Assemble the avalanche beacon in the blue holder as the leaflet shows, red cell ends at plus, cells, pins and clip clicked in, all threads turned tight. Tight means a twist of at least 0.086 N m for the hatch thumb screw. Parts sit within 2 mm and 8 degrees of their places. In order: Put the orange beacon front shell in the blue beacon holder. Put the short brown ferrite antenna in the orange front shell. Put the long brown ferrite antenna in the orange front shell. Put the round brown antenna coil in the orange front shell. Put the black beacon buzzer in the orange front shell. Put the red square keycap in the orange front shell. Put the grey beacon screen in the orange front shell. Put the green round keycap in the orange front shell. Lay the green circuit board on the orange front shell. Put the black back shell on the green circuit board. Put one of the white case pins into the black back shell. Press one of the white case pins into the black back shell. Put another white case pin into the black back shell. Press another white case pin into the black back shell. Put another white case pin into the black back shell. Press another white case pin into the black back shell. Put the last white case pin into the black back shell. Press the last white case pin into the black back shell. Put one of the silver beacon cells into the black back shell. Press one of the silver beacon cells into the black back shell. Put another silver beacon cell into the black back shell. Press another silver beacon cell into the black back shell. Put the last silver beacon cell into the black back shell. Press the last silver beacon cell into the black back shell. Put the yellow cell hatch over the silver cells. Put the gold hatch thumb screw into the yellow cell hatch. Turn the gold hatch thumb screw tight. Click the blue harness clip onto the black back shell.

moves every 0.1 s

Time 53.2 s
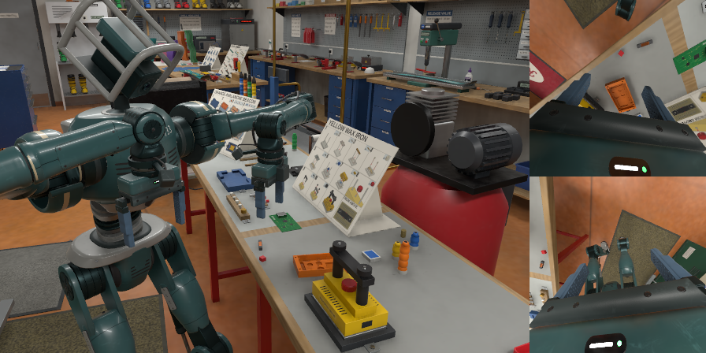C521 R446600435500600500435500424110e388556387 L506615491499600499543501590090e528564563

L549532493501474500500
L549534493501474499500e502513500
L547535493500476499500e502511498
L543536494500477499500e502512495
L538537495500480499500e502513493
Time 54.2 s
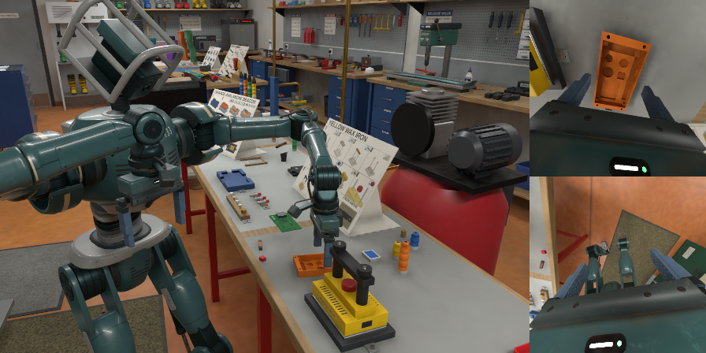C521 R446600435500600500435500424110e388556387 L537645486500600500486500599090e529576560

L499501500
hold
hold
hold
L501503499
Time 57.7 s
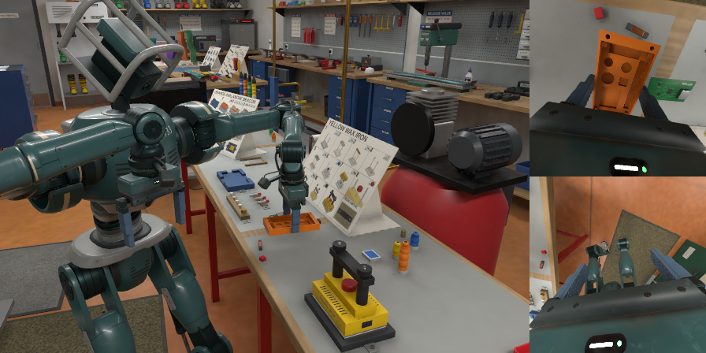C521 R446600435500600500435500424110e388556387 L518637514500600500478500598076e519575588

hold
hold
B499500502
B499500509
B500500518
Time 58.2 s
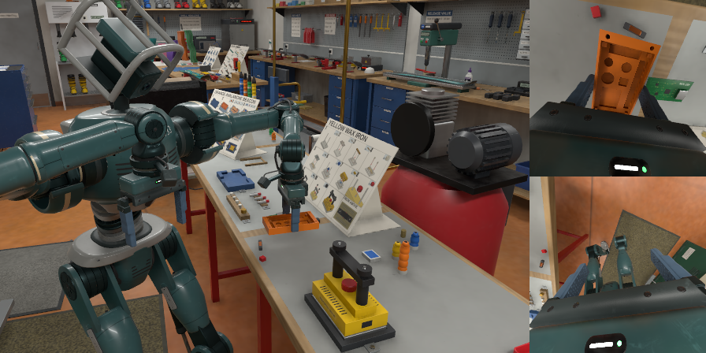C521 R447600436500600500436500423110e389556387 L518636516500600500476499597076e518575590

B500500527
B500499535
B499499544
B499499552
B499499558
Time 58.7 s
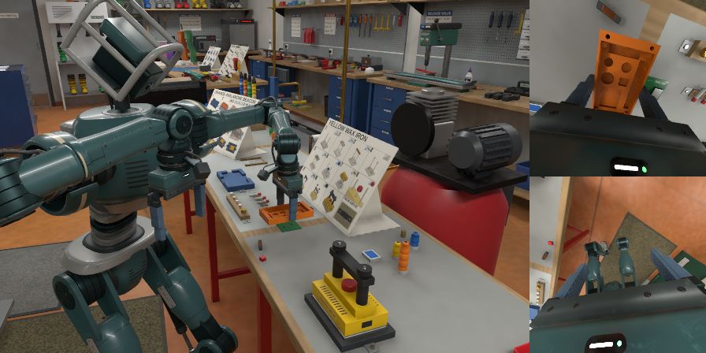C521 R459600443500600500450500414110e407556386 L516637534500600500461500592076e505575605

B499498564
B499498570
B499499574
B499499576
B499498579
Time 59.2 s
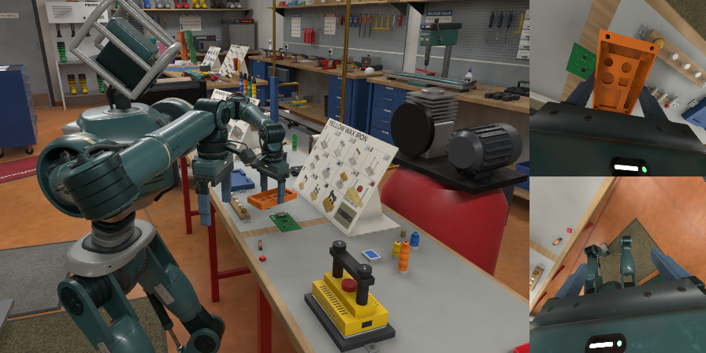C521 R475600460500600500476500403110e440556391 L505637563500600500437500578076e475575628

B499498580
B499499580
B499499578
B499498577
B499498574
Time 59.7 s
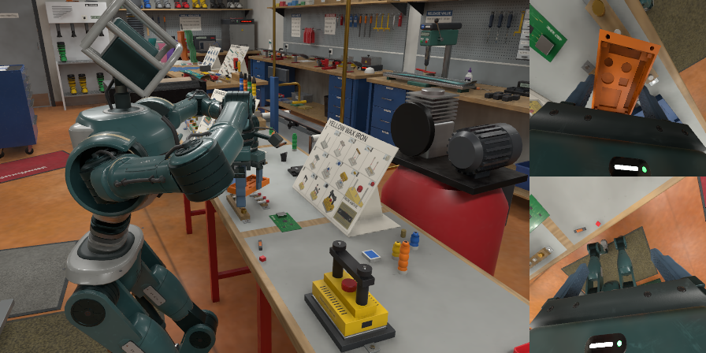C521 R487600483500600500506500400110e475556407 L484637590500600500416500555076e436575644

B499499568
B499499563
B499499557
B499499550
B499499543
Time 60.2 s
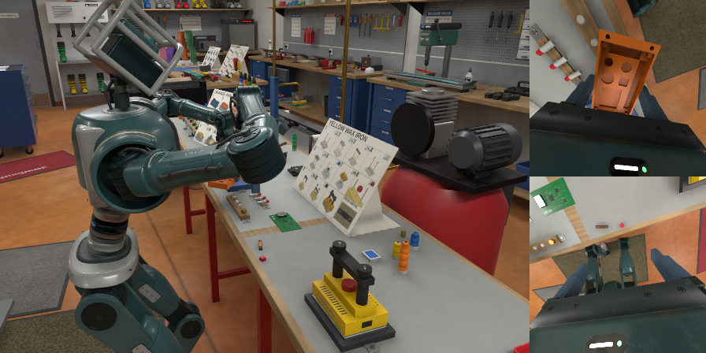C521 R490600502500600500528500404110e497556425 L464637605500600500406500535076e404575647

B499499535
B500499526
B500500516
B500500507
hold
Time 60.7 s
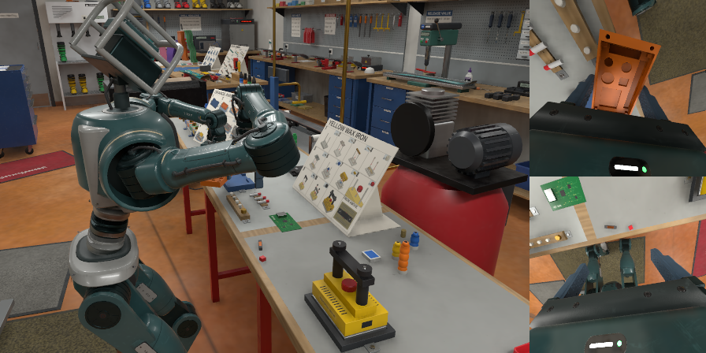C521 R491600508500600500534500406110e504556434 L457637609500600500404500528076e392575646

hold
hold
hold
L503500507500496500500
L507500516500490500500
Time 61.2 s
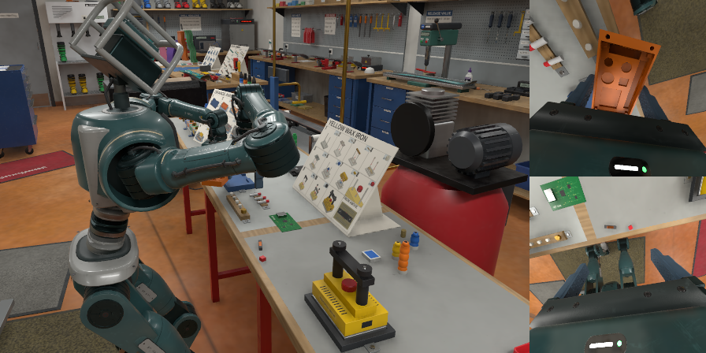C521 R491600507500600500534500406110e504556433 L459637611499600500403500524076e392575646

L513501530500482500500
L518503542501475500500
L520506548501471500500
L521508548501471499500
L516513538501478499500
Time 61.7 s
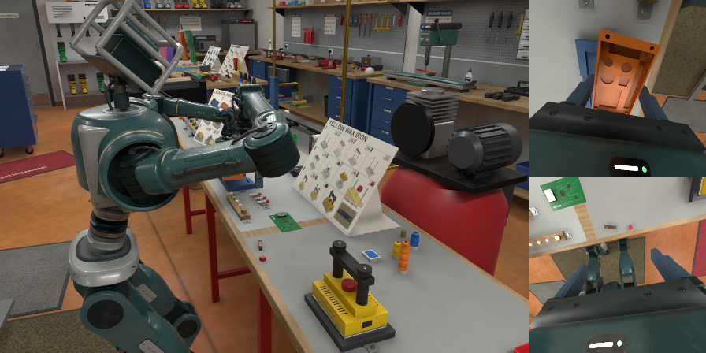C521 R491600507500600500534500406110e504556433 L469639634500600499403500476076e394576646

L511516525501485500500
L505513512501493500500
L501507503
L500503500
hold
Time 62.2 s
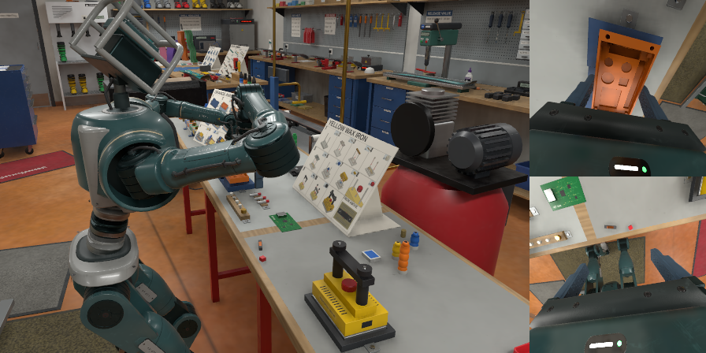C521 R491600507500600500534500406110e504556433 L471644639500600500405500468076e397577646

hold
hold
hold
hold
hold
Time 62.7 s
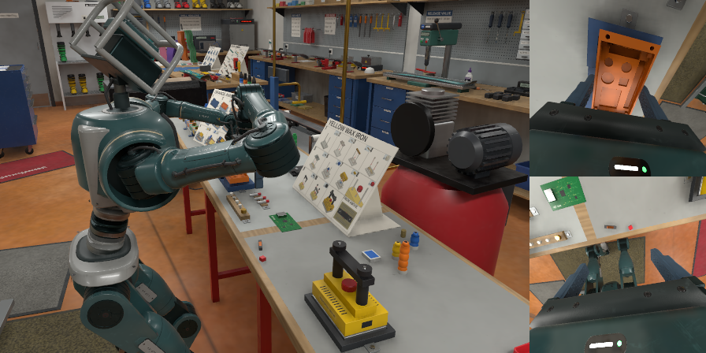C521 R491600507500600500534500406110e504556433 L471645639500600500405500468076e397577646

L500501504499499499500
L500502508
L500503507500499500500
L501503502
L500505500
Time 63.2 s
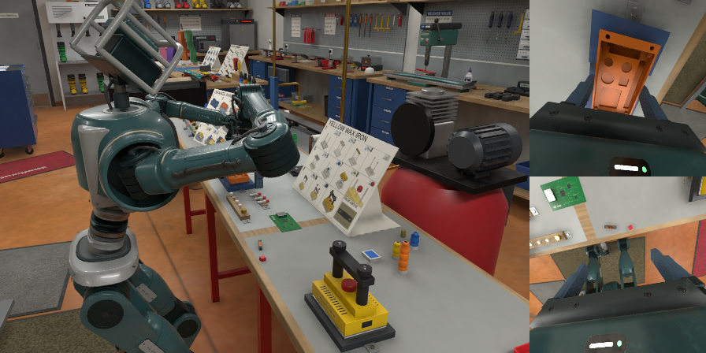C521 R491600507500600500534500406110e504556433 L471646641500600500406500466076e397577646

L500508500
L500508500
L500506500
hold
hold
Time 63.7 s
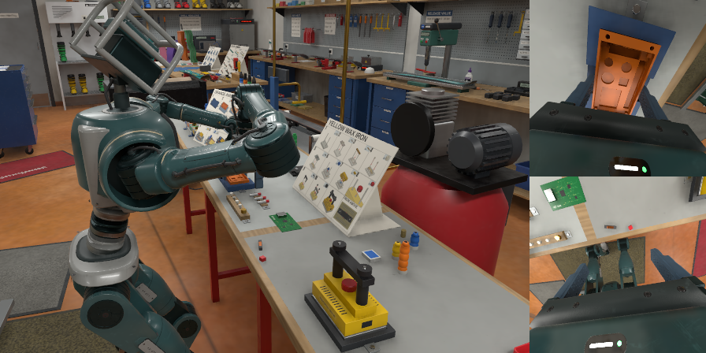C521 R491600507500600500534500406110e504556433 L471649641500600500406500466076e397578646

hold
L500500500500500500510
L500500500500500500504
hold
hold
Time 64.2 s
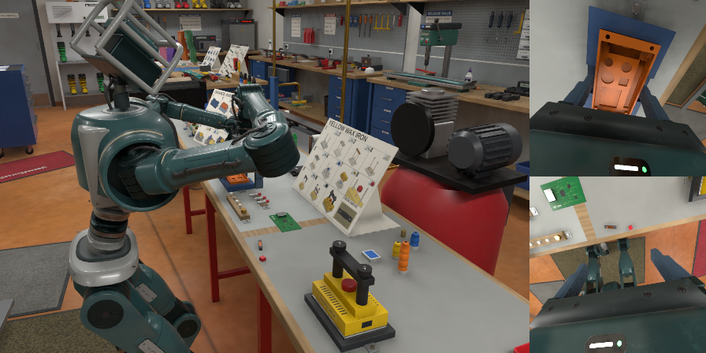C521 R491600507500600500534500406110e504556433 L471649641500600500406500466080e397578646

hold
hold
R503500494 L500493500
R507500487 L500483500
R513500478 L501468499e496490499
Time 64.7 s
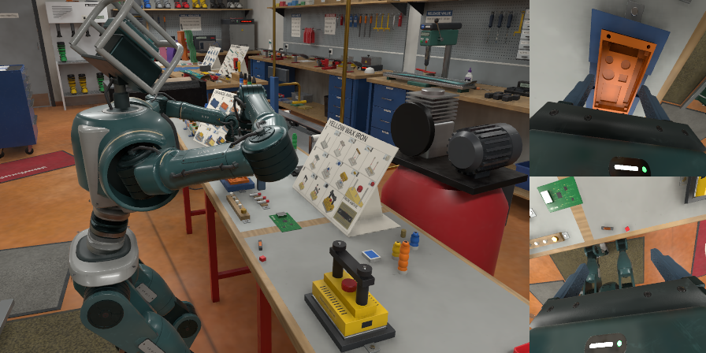C521 R493600503500600500535500406110e503557430 L471644641500600499406500466080e396578646

R517500470 L502459495500499500500e497489500
R519500466 L505468476500493500500e506491499
R519500466 L509483456500487500479
R520500466 L511493445500484500500
R520500466e481507473 L512498442500483500500
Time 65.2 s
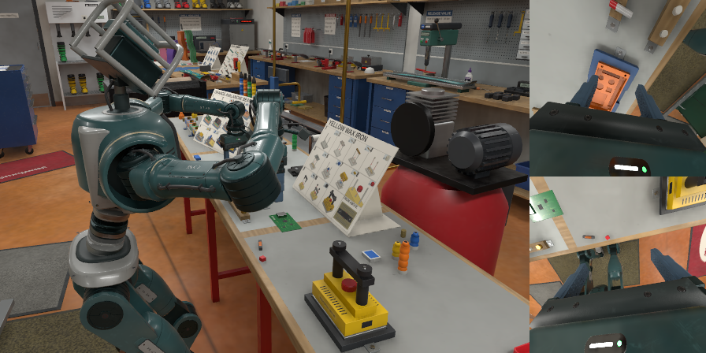C521 R504600485500600501534501406110e494564414 L475632621501600500414500449063e401573646

R519500466 L512500440500482500500
R519500466 L512500440500482500500
R519501466 L512500441500483500500
R519500468 L512500442499483500500
R514500476 L512500441499482500500e546495481
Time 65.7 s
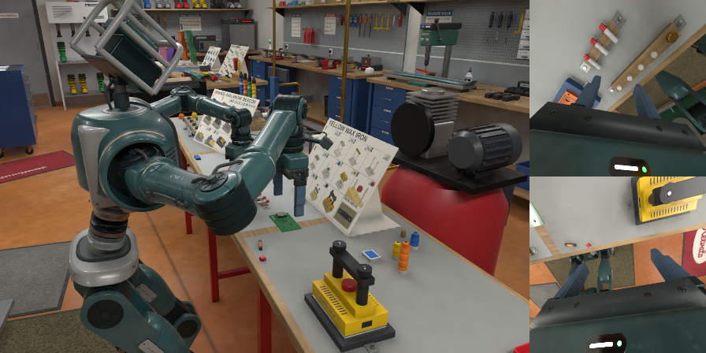C521 R514600467500600501534501406110e484568402 L481632588500600500436500423059e423571641

R509500484 L512500440500482500500e548493476
R504500492 L512500441500483500500e548494470
L512500441499483499500
L512499442499482499500
L512499441500482500500
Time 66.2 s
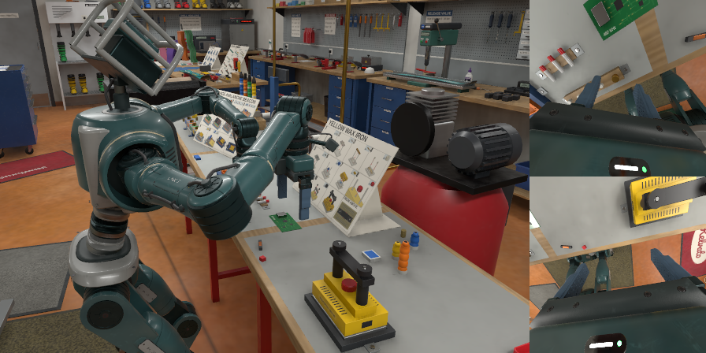C521 R516600464500600500534500406110e482569400 L487632555500600500465500406059e449568623

L512500441500483500500
L511500441500483499500
R500500500 L511501442500483499500
L511504444499483500500
L510515449499485500500
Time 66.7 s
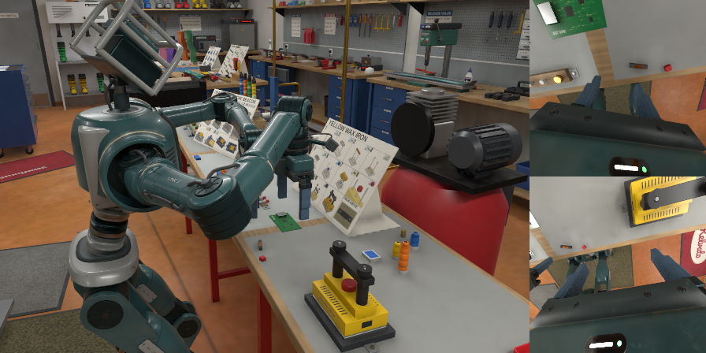C521 R516600464500600500534500406110e482569400 L493633523500600500496500400059e467569596

L508527459500488500500
L505531476500493499500
L503529491
L501520499499499500500e501508497
L500510500
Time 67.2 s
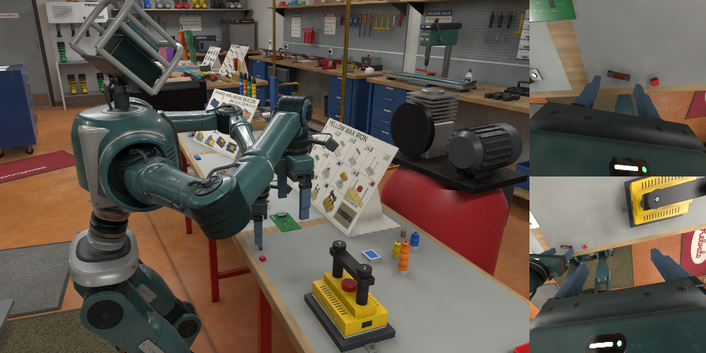C521 R516600464500600500534500406110e482569400 L495647514500600500506500400059e471576583

hold
hold
hold
hold
hold
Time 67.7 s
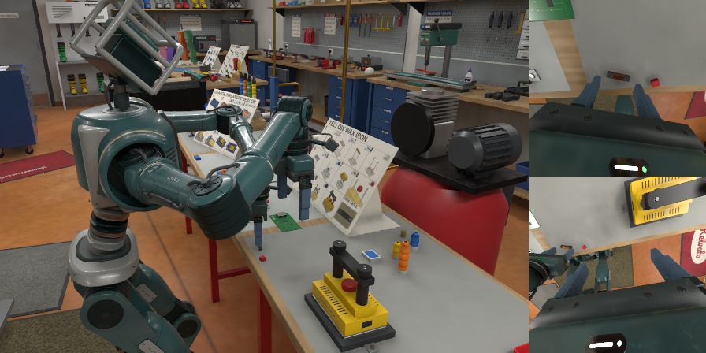C521 R516600464500600500534500406110e482569400 L495647514500600500506500400059e471577584

L499502501
L498505501
L497509500
L498511500
L499509499
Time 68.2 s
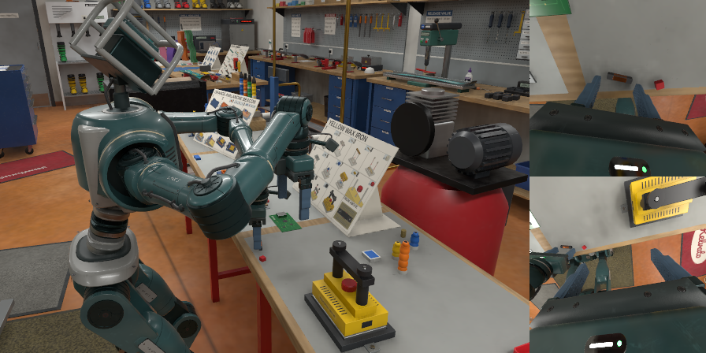C521 R516600464500600500534500406110e482569400 L494651514500600500506500400059e471578584

L499506499
L500504500
hold
hold
L500499500501500499460
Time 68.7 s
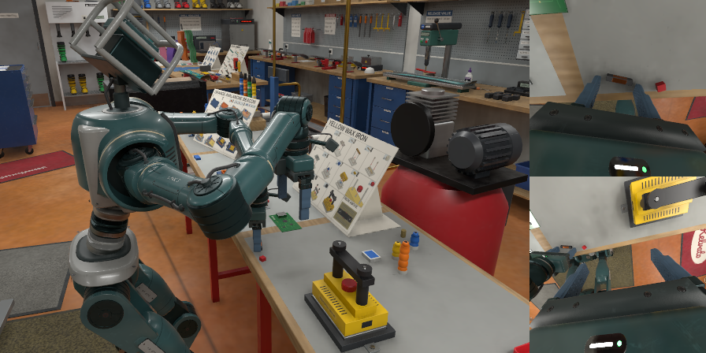C521 R516600464500600500534500406110e482569400 L494652514500600500506500400059e471579583

L500499500501500499460
L500500500500500500460
L500500501500500500460
L500500501500500500490
L500500500500500500490
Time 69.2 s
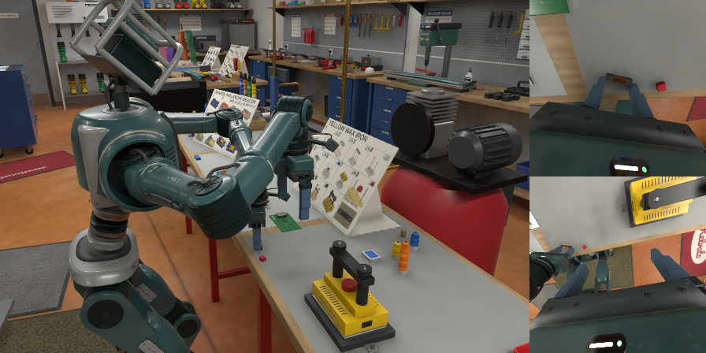C521 R516600464500600500534500406110e482569400 L494652514500600500506500400043e471579583

L500500500500500500490
hold
hold
hold
hold
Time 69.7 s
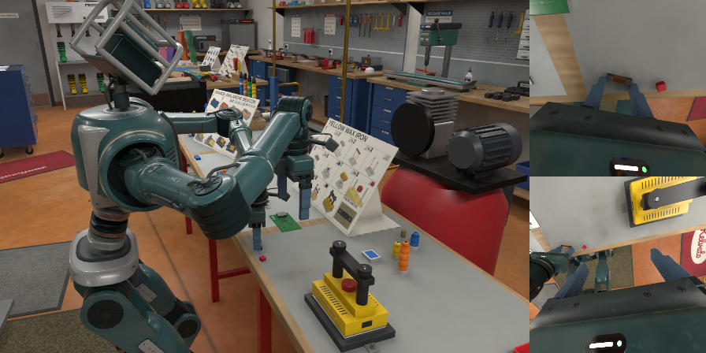C521 R516600464500600500534500406110e482569400 L494652514500600500506500400043e471579583

L500493500
L499484503500501500500
L497475515500505500500
L495471529500509501500
L493476544500514501500
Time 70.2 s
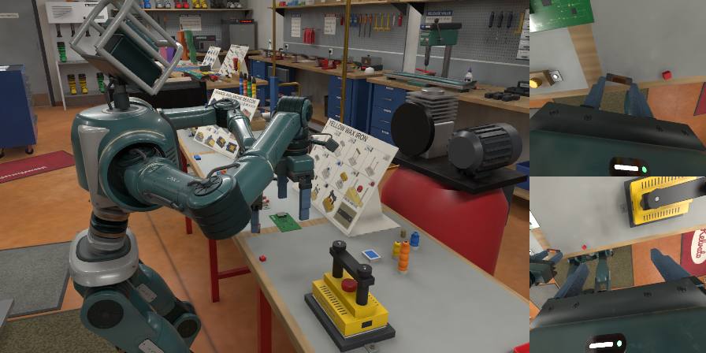C521 R516600464500600500534500406110e482569400 L492641523500600500495500400043e469573591

L491485553500517500500
L491492558500518500500
L490496560500519501500
L489499561500519501500
L490500560501519501500
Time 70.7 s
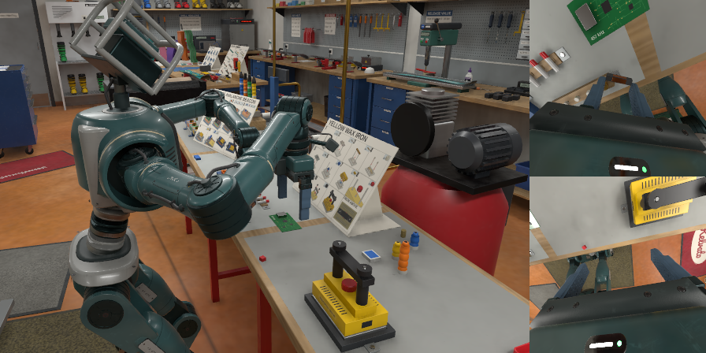C521 R516600464500600500534500406110e482569400 L487638555501600499461500408043e454570619

L490501560501519501500
L490500560500519500500e455499537
L490500559500518500500e455499531
L490500560501519500500e455501526
L490501560501519501500e456504522
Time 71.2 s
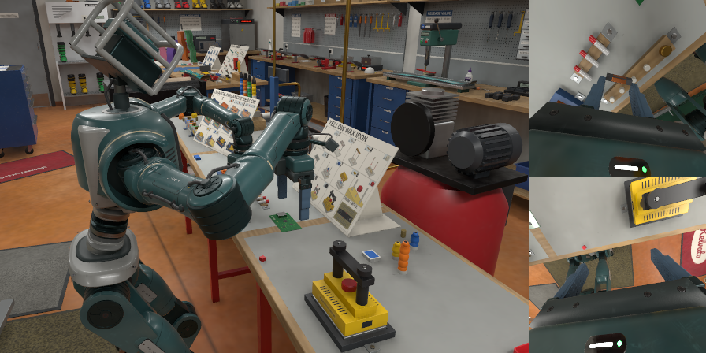C521 R516600464500600500534500406110e482569400 L482638589501600500431500428043e429571638

L489500560500519501500e456503518
L489501559500519500500e459502513
L490502557500519500500
L491503555500518501500
L491504553501517500500
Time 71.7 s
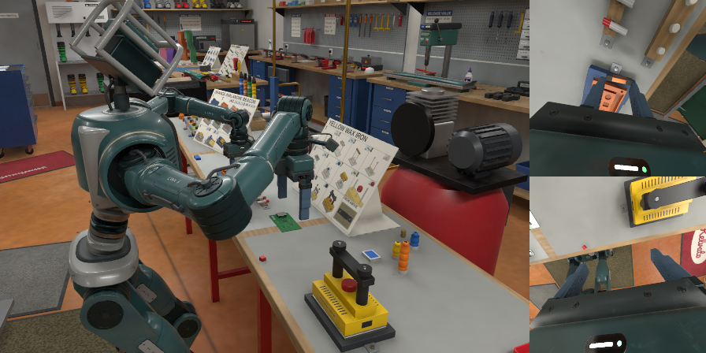C521 R516600464500600500534500406110e482570400 L477639621500600499410500456043e407573645

L493508540501513500500
L495511528500509500500
L498510515500505500500
L500506504
L501503500
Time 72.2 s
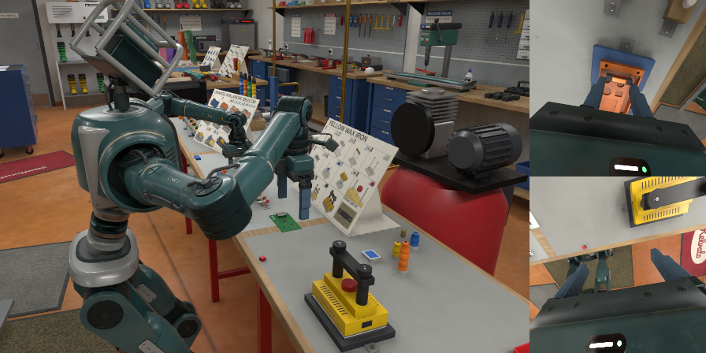C521 R516600464500600500534500406110e482570400 L475643631500600500406500466043e402575646

hold
hold
L500500499
hold
hold
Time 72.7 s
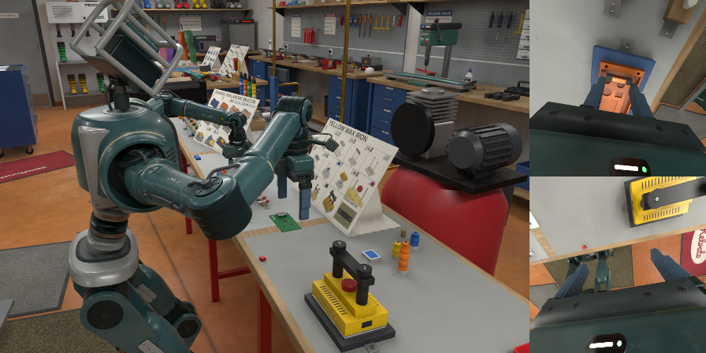C521 R516600464500600500534500406110e482570400 L475643631500600500406500466043e402575646

hold
L499503500
L499506499500500499500
L499508499
L500509500
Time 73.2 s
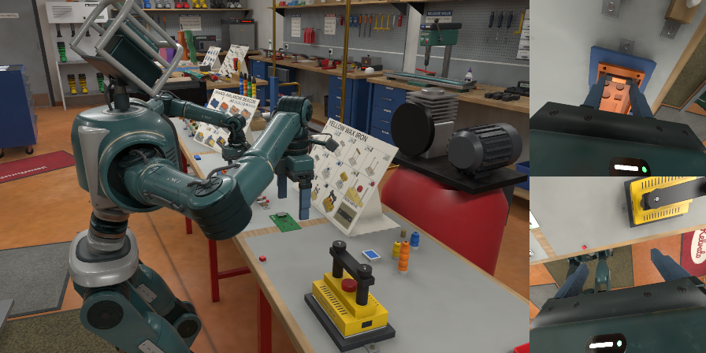C521 R516600464500600500534500406110e482570400 L475646631501600500406501466043e402576646

L500508500
L500507500
hold
hold
hold
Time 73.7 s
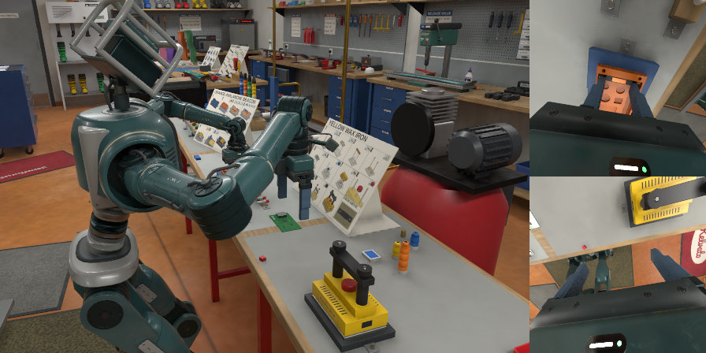C521 R516600464500600500534500406110e482570400 L475648631501600500406501466043e402577646

L500500500500500500510
L500500499500500500503
hold
L500500500
hold
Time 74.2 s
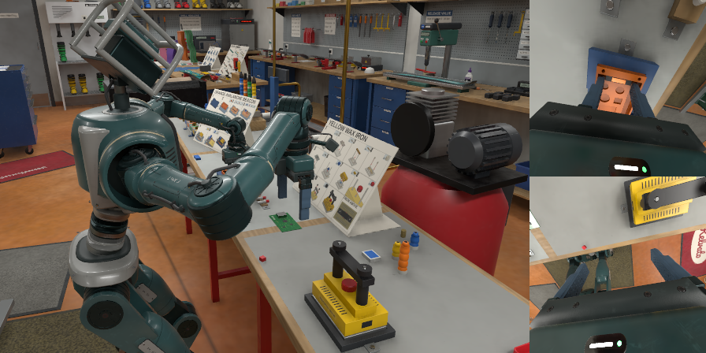C521 R516600464500600500534500406110e482570400 L475648631501600500406501466046e402577646

hold
hold
hold
hold
L500500502
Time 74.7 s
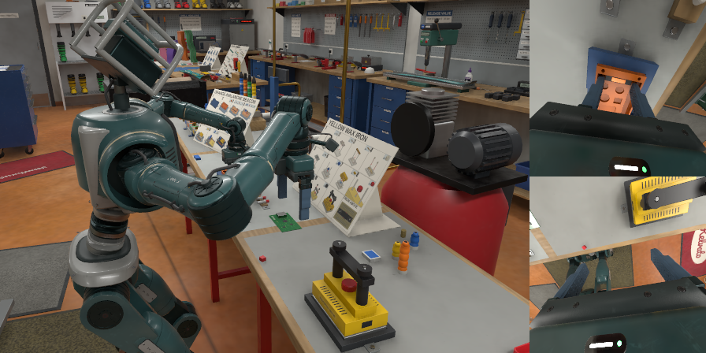C521 R516600464500600500534500406110e482570400 L475648631501600500406501466046e402577646

L499500504
L497499503
L497496502
L498490502
L499483501500499500500
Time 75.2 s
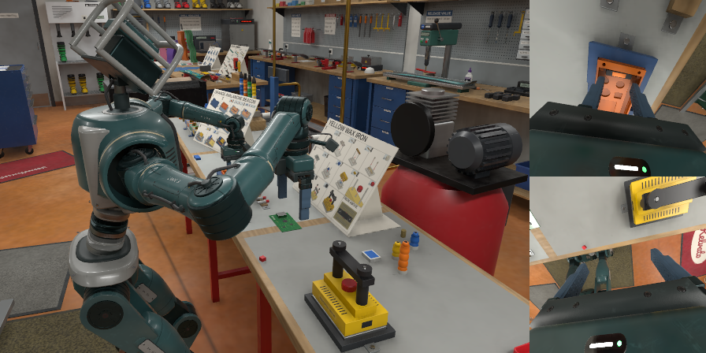C521 R516600464500600500534500406110e482570400 L473645632501600500406501466046e400576646

L500471502500498500500e495490500
L499459504500497500540e494488500
L496451509500493501540e491489500
L493449515500487501540e491488499
L489452524500480500540
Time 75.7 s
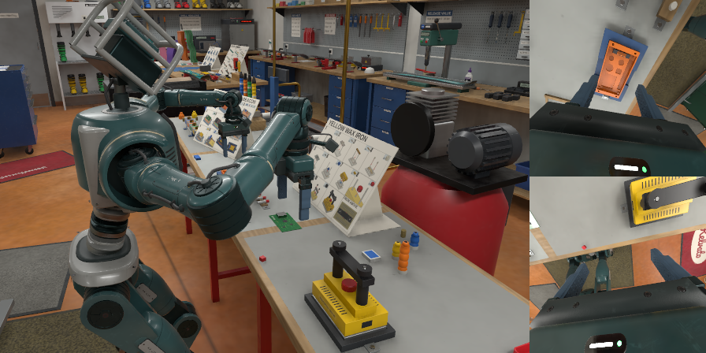C521 R516600464500600500534500406110e482569400 L471621637502600500412501452072e396570646

L485458532500474500540
L480468541500467501534
L477478547500462501500
L475488551500458501500
L474495553501456501500
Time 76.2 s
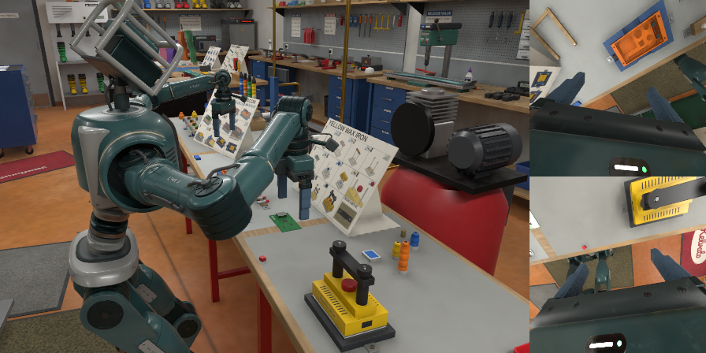C521 R516600464500600500534500406110e482570400 L459607662501600499464499407110e388570646

L474499552501457501500
L475501552501457501500
L477501549501460501500
L479501544502464501500
L485500532502474501500e504496500
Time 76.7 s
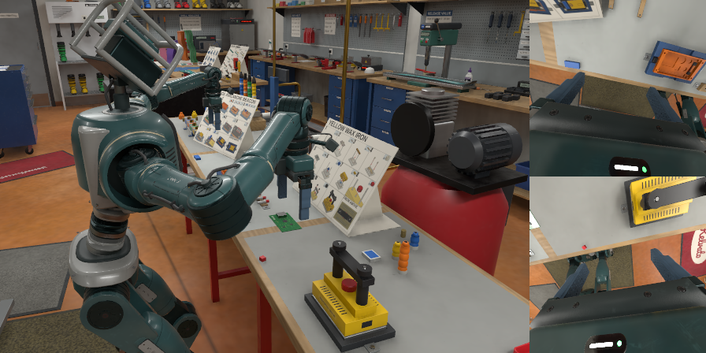C521 R516600464500600500534500406110e482570400 L446607688500600499538499407110e387571646

L492500519501485500500e505495501
L497501509501493500500e502497500
L499501503
hold
hold
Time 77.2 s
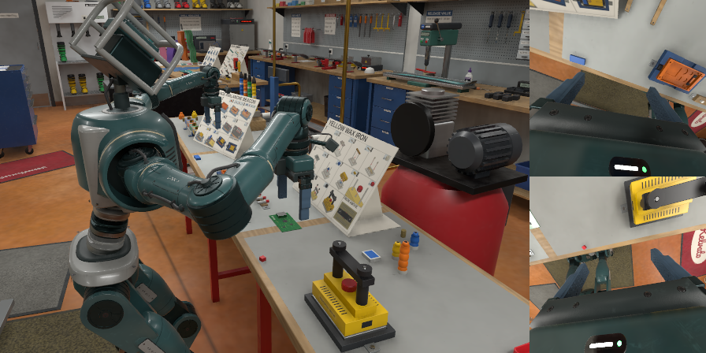C521 R516600464500600500534500406110e482569400 L445607692500600500546500411110e388570646

hold
hold
R500498500 L500498500
R500492500e500491500 L500492500e501492500
R500485500e500483500 L501485500e501484500
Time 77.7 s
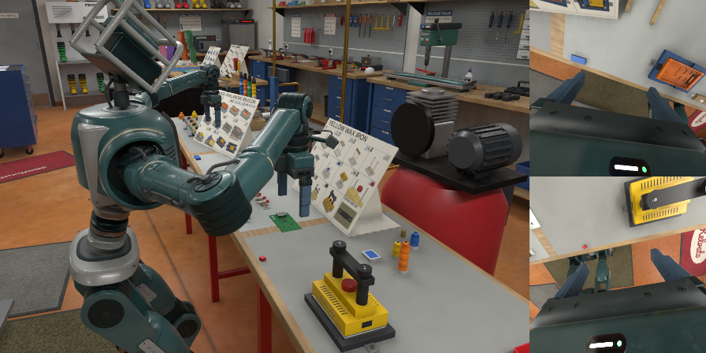C521 R516597464500600500534500406110e482568400 L445605692500600500546500411110e388568645

R500479500e500479500 L501479500e501479500
R500474500e501478501 L500474500e501478500
R500476500e501479501 L500476500e501479500
R500480500e500480500 L500480500e500480500
R500481500e500480500 L500481500e500480500
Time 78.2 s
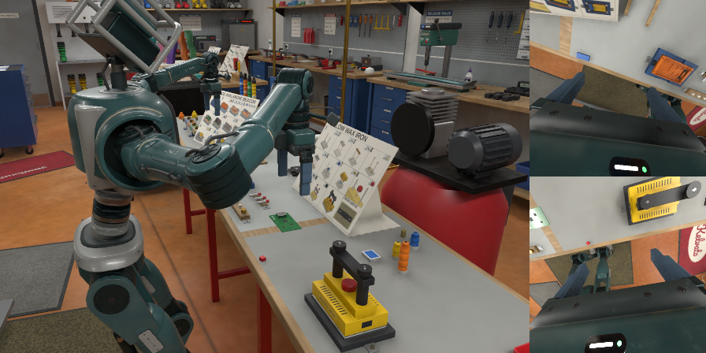C521 R516585464500600500534500406110e482556401 L445592692500600500546500411110e388557646

R500481500e500480500 L500480500e500480500
R500481500e500480500 L499480500e500480500
R500481500e500481500 L499481500e500481500
R500484500e500482500 L500484500e499483500
R500491500e499486499 L500492500e499486500
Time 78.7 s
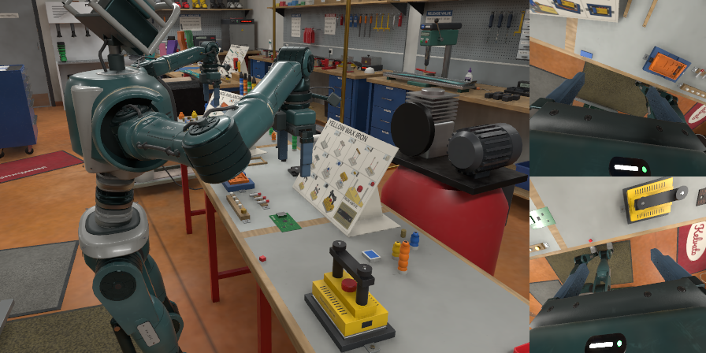C521 R516575464500600500534500406110e482545400 L445582692500600500546500411110e388546646

L500498500
hold
hold
hold
hold
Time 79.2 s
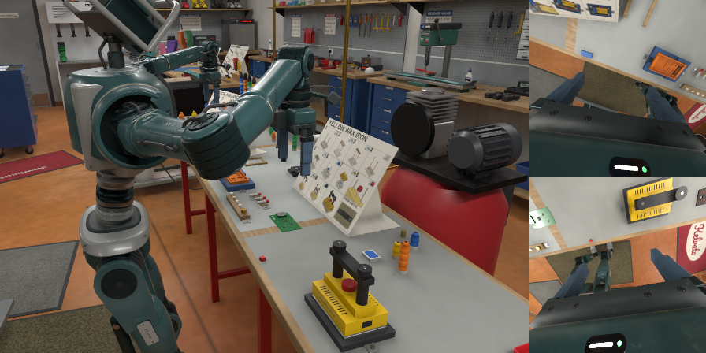C521 R516575464500600500534500406110e482544400 L445582692500600500546500411110e388545645

hold
B499502499
B498504497
B497505495
B497507494
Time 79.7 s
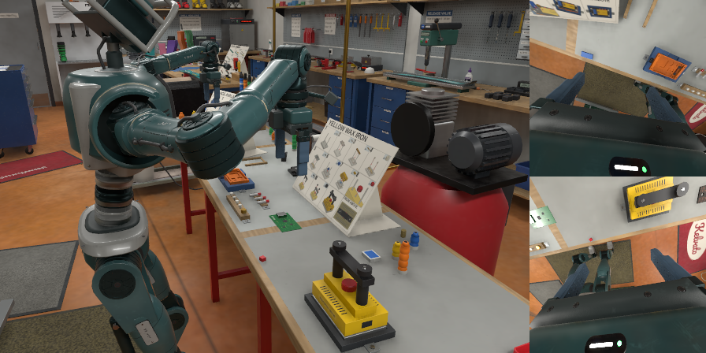C521 R514575464500600500533500406110e480544401 L445582693500600500545500411110e388545647

B496509493
B495511492
B494512491
B493514490
B493516488
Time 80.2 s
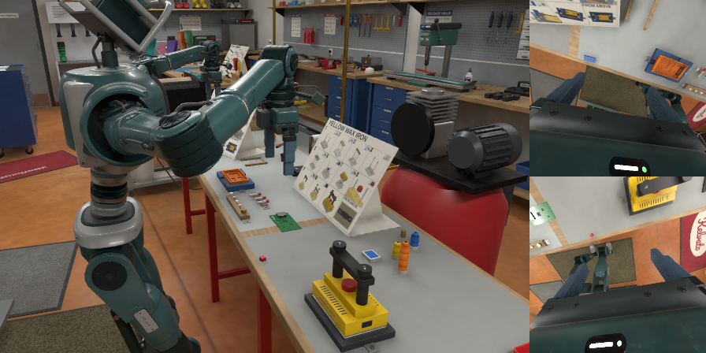C521 R507575465500600500530500405110e471544403 L446582696500600500542500409110e387545652

L500500500 B492518486
B491519485
B490520484
B490522483
B489524482
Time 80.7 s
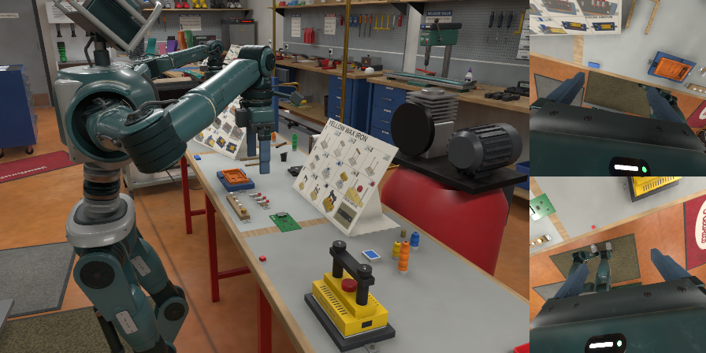C521 R495575468500600500524500403110e456544408 L449582702500600500536500407110e387545661

B489525481
B488527480
B487528479
B486530478
B486531477
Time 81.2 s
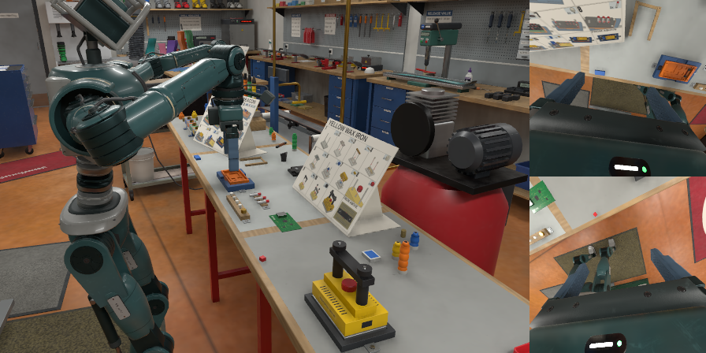C521 R480575473500600500516500401110e437544416 L453582710500600500529500404110e388545674

B486532476
B485533475
B485533474
B484534473
B484536473
